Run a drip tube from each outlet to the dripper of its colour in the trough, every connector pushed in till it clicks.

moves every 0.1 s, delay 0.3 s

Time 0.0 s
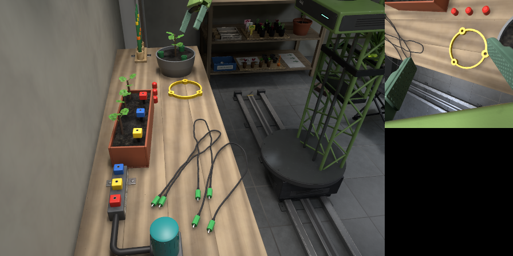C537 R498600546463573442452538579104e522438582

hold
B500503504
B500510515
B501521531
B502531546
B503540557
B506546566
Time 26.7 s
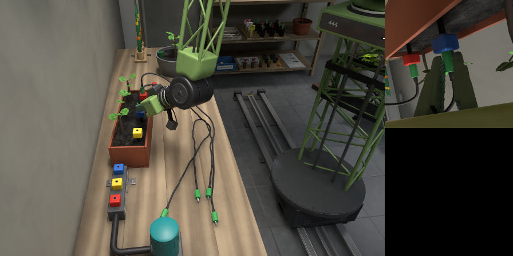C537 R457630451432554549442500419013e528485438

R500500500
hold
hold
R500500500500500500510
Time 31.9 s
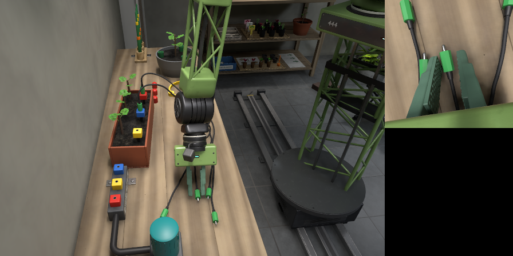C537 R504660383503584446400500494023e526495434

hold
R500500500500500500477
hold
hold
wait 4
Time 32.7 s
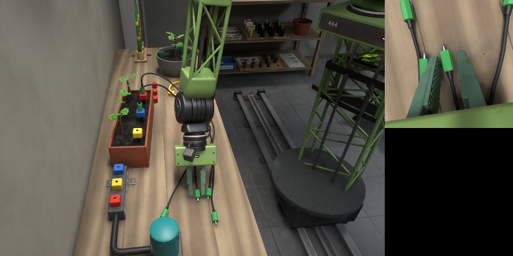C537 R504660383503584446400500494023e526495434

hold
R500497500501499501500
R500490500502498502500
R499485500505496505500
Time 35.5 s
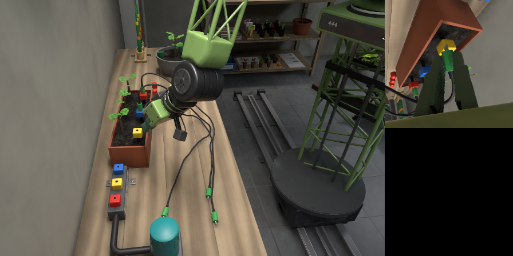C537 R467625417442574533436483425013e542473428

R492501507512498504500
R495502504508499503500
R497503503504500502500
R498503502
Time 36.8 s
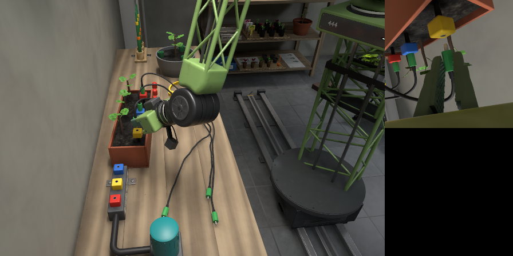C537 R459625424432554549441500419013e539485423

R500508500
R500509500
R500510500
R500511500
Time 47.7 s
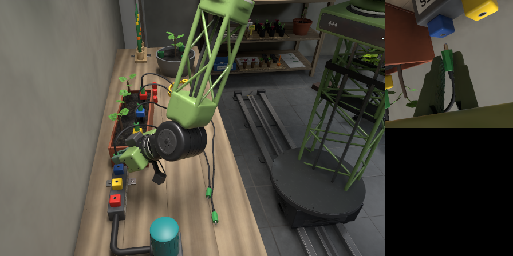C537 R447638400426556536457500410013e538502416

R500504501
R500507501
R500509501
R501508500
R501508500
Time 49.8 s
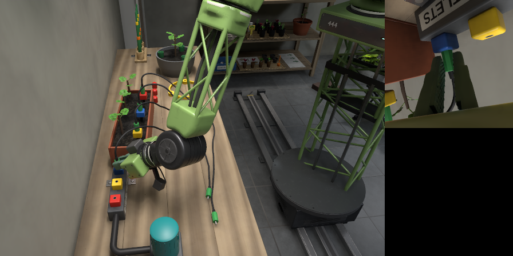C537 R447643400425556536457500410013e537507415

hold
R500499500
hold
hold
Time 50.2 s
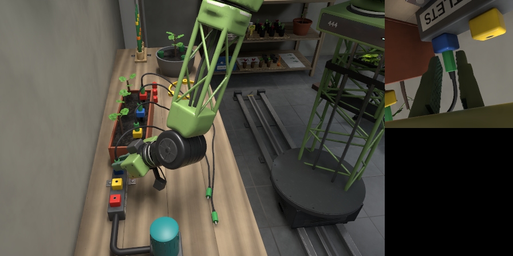C537 R447643400425556536457500410026e537507415

R504497498
R512492495500499499500
R518489492496500497500
R520490492490503494500
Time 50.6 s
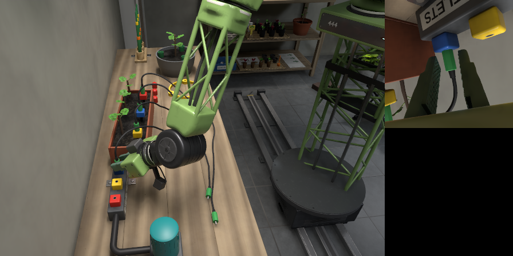C537 R447643400426556536457500410027e537507415

R521494494486505491500
R521496495485506490500
R522499496485506490500
R523501497485507490500
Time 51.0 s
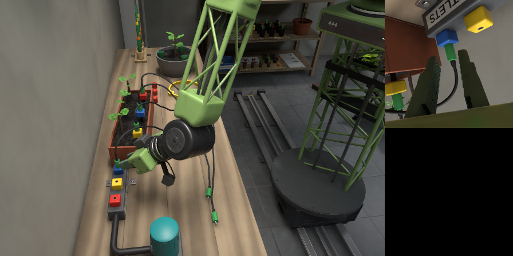C537 R455639397430564532455494411027e540499414

R525501498485508489500
R525502498485508489500
R526504499485508490500
R526505499485509490500
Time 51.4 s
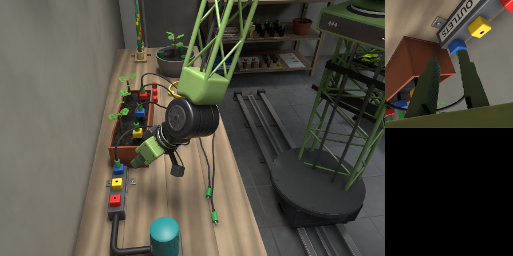C537 R464639396442579522445482419027e542488418

R527505500486509489500
R526506500486509489500
R526506500486509490500
R527506501487510490500
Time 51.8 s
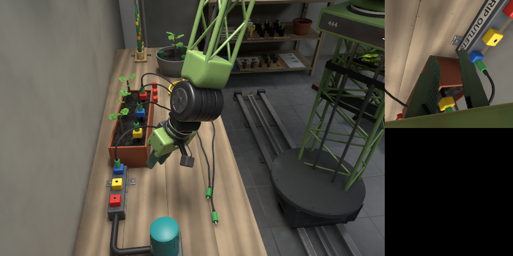C537 R476640395456589510432474432027e542481422

R527506500487510489500
R526506500487511489500
R526506501487511490500
R525505501487511490500
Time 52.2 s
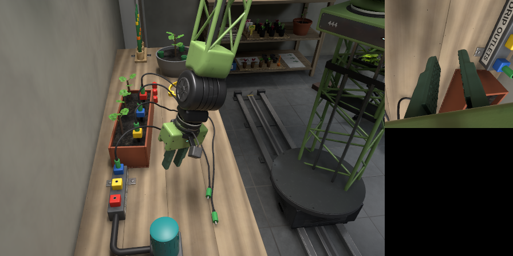C537 R487642394470595496419473447027e542476426

R525505500487511490500
R525506500488512490500
R523507499488512491500
R521507499488512491500
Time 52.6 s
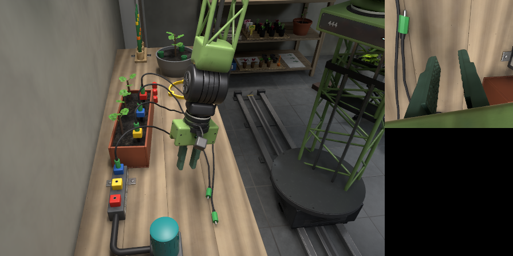C537 R497644394482597481409476467027e540474429

R519507498488512491500
R518507497488512491500
R515508496488513492500
R510508496489513492500
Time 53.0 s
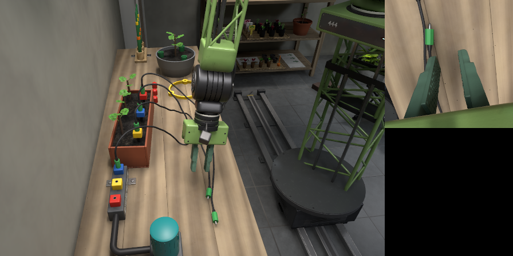C537 R507647393490594467402485488027e538475432

R507508496490511494500
R504506496492508496500
R502504496495505497500
R500504497497503498500
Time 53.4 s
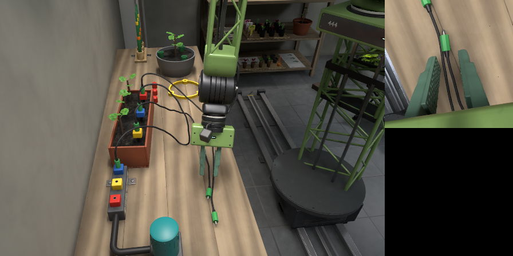C537 R512650392492588453400496508027e534480433

R500504498
hold
hold
hold
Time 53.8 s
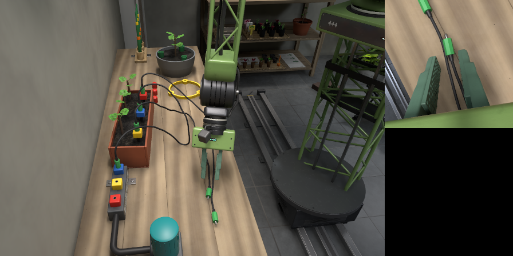C537 R513652390492585448401500515027e532484433

R494502487
R489504473499500500500
R487506467
R487508469
R490513477
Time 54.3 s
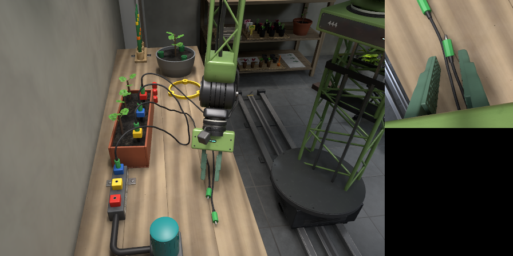C537 R512653388492585448401500515027e532485432

R495518487
R498514495
R502507498
R509503499
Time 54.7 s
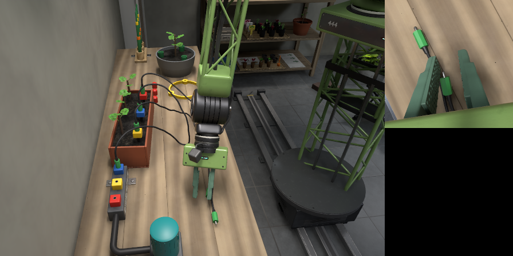C537 R507657376492585447401500515027e534491426

R515501500
R514500502
R509500505
R504500512
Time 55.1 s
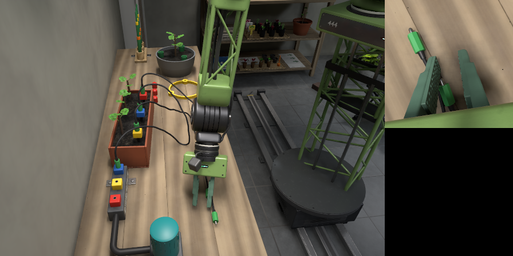C537 R508661374492584447401500515027e534495424

R502500518
R500500519
R500500517
R500500513
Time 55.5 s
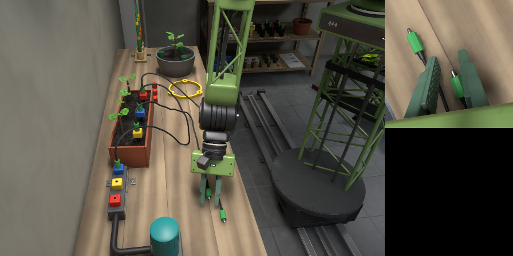C537 R512661377492584447401500515027e534494424

R499500508
hold
R500500501
hold
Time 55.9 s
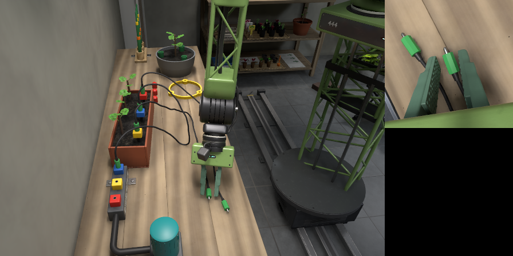C537 R512660384492584447401500515027e532493428

hold
R500500500500500500474
hold
hold
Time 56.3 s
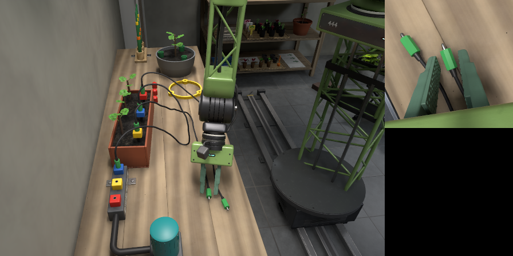C537 R512660385492584447401500515027e531493428

hold
hold
hold
R500499500
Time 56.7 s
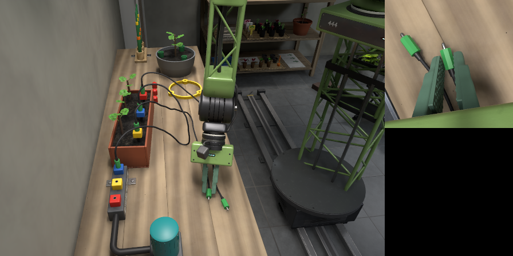C537 R512660385492584447401500515015e531493429

R500494500502498501500
R500488500504496503500
R500484501507492505500
R498484501509489506500
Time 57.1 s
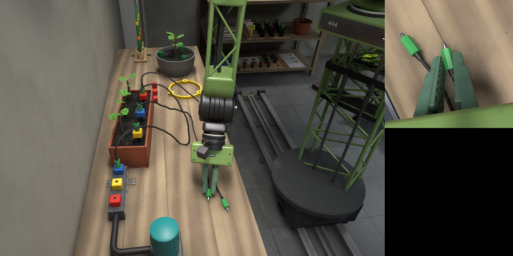C537 R512660385492584447401500515013e531493429

R495484501511487507500
R491483501512487508500
R486484500512487509500
R481486500511488510500
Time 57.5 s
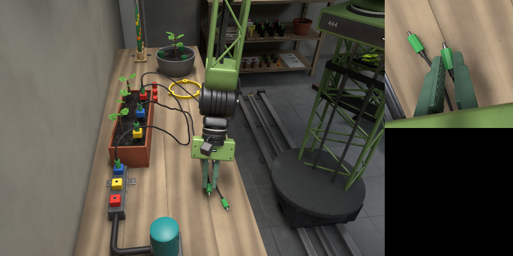C537 R512655385492588454400493504013e535485428

R478488500512488510500
R476489500512488510500
R474491499512489510500
R472492499512490510500
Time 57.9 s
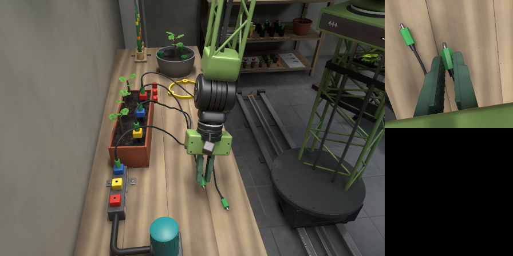C537 R506648385488594468403482483013e540478427

R470493499513490511500
R469493499513490511500
R469493498513490511500
R469493498513490510500
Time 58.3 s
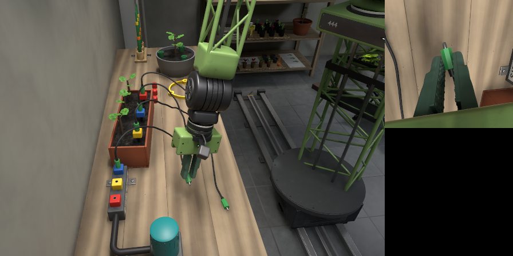C537 R496644385479596482411473463013e542476425

R470494498514491511500
R470494499514491511500
R471494499514492511500
R471493500515492511500
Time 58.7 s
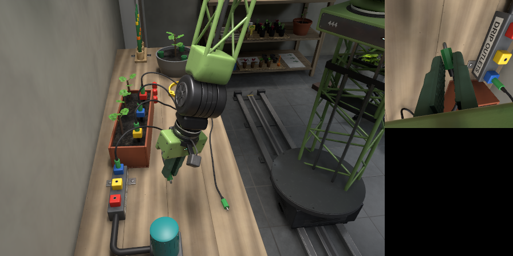C537 R483641385466594496422470445013e544478422

R472494499515492511500
R474495499515493511500
R475496500515494511500
R475496500515494510500
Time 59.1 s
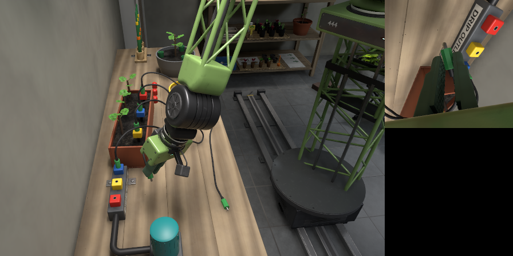C537 R470639386452587510435472429013e544484418

R477498500516494510500
R479499501516494510500
R483501501516495510500
R485501501514495509500
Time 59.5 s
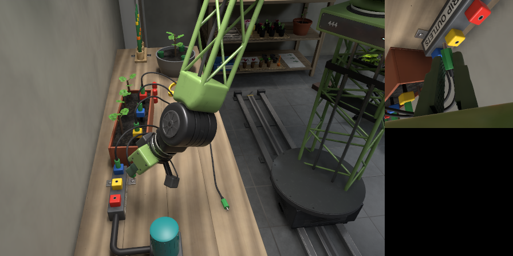C537 R459637385439575523446481418013e544492414

R490502501512496507500
R493502502509498505500
R495503502506499503500
R496503501503499502500
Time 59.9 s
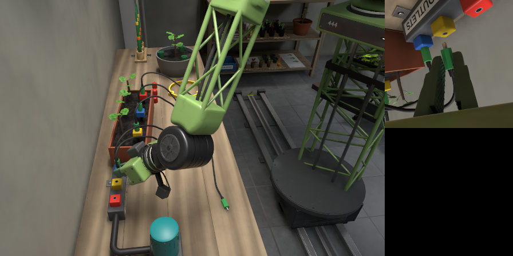C537 R451636386427560533454494411013e543502410

R498502501
hold
hold
hold
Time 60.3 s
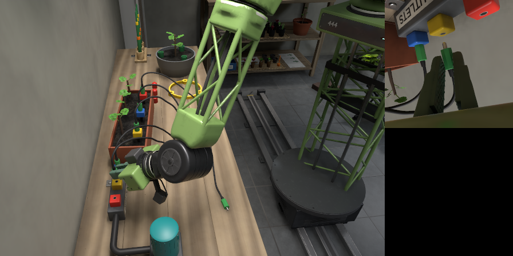C537 R449637387424553537457500410013e543508408

R500502500500501502500
R500505500501501504500
R500507500501500504500
R500507500
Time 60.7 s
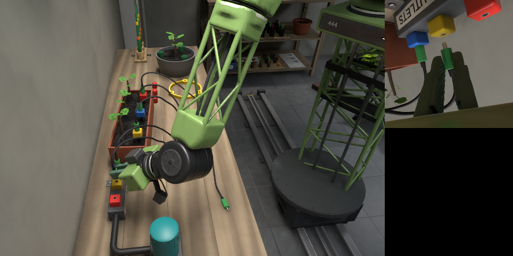C537 R449638387423553537457500410013e543508408

R500507500
R500508500
R500510500
R500512500
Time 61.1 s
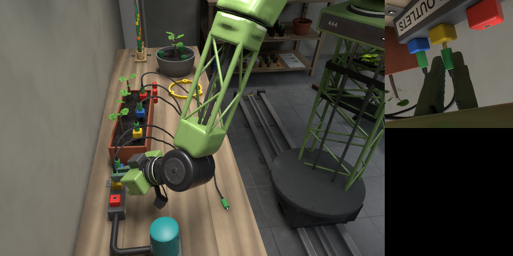C537 R449640387421549538456499410013e543512407

R500513501
R499515501
R499516501
R499517500
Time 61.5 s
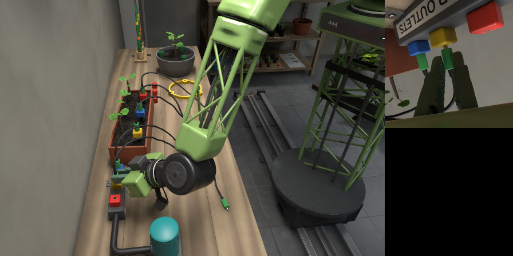C537 R449641387420547538456499410013e543514406

R499518500
hold
R499508501
R499502501
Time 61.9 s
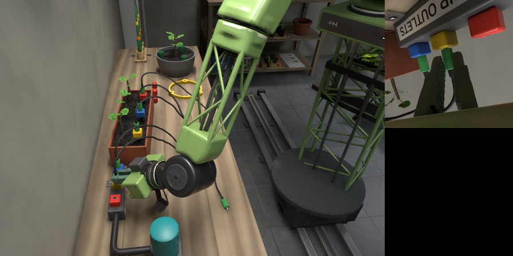C537 R449642387420546538456499410013e543515406

R499500501
R500500500
hold
hold
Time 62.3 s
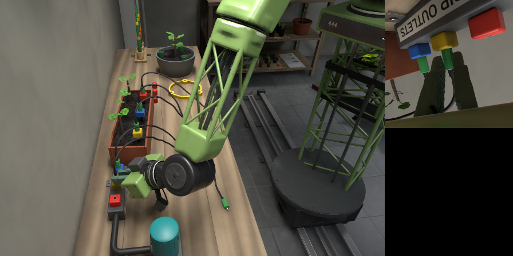C537 R449642387421548538456499410013e543514406

R500500500500500500513
hold
hold
hold
R505497498500500499500
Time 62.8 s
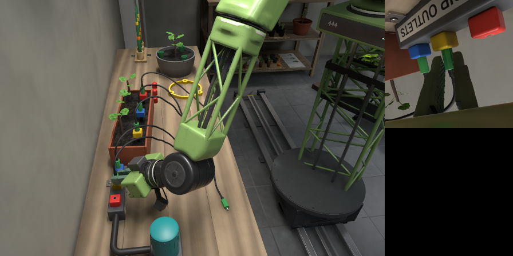C537 R449642387421549538456499410017e543514406

R513492494500499498500
R520489491496498496500
R523492491490499493500
R524495494486500490500
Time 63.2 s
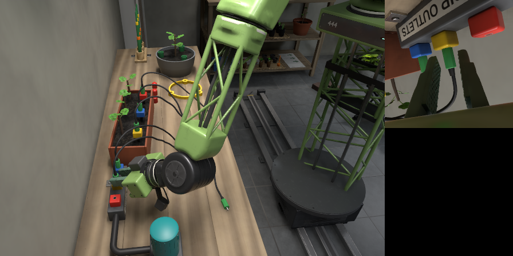C537 R450642386422550537456499410026e543513406

R526497495484501489500
R528499497484502488500
R530502498485502487500
R530503500485503487500
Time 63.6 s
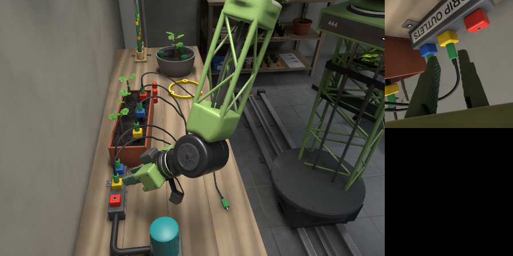C537 R460638383427563528457490410026e547501407

R531505501485504486500
R532506501486504486500
R532507502486505486500
R533507503486506486500
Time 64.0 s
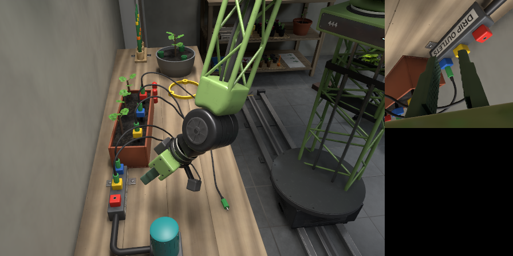C537 R473639382440579514451478416026e549488411

R532507503487506486500
R532506502487506486500
R532506502487507485500
R531507503488507485500
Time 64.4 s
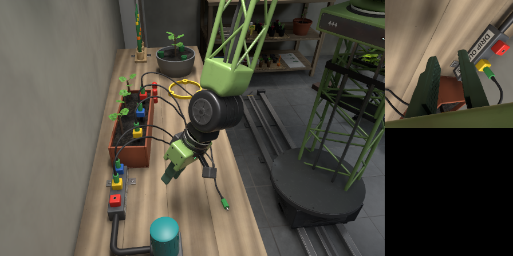C537 R486642383457590501440472425026e549480415

R529506503488507485500
R529506503488508485500
R529506503489508485500
R527507502489508485500
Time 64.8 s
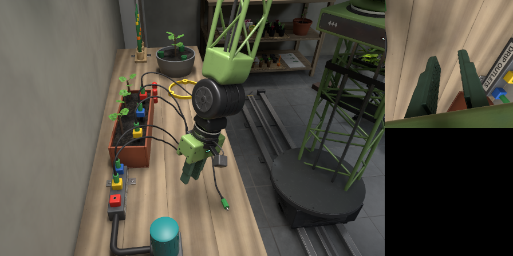C537 R500644383475596487428473437026e547476420

R525507501489509485500
R522507500490509486500
R521508498490509486500
R517508497490509486500
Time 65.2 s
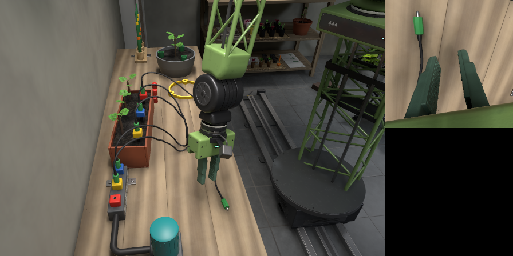C537 R511646383493596472416480450026e544475424

R513508497490509486500
R510508497491507488500
R506506497493505491500
R503505497495504494500
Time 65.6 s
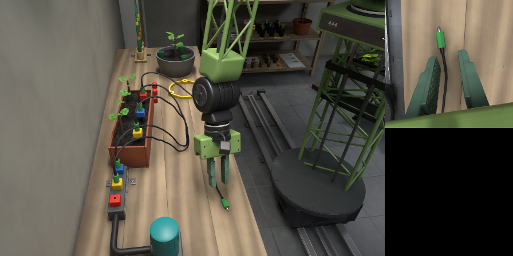C537 R519649382507591459407491465026e539479427

R502505497497502496500
R501504497
hold
hold
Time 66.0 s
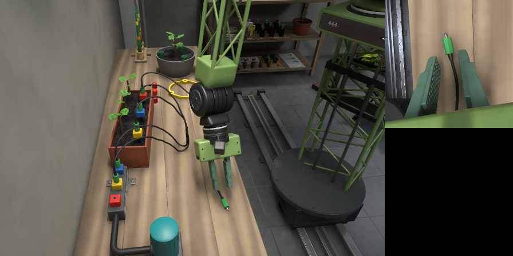C537 R522652381514585450404499472026e535485429

hold
hold
R502508495
R503516491
R503520489
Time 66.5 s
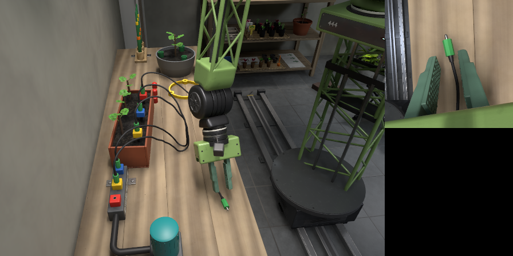C537 R522652380515585449404500472026e534486429

R503516492
R502510494
R501506496
R501503498
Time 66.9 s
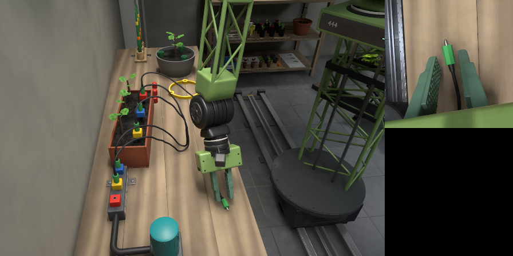C537 R523658377515585449404500472026e534491426

hold
hold
hold
R500500500500500500474
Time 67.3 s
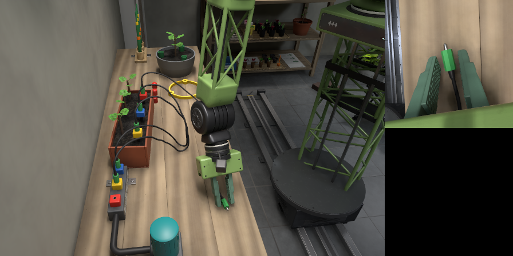C537 R523661375515585449404500472026e534494424

hold
hold
hold
hold
hold
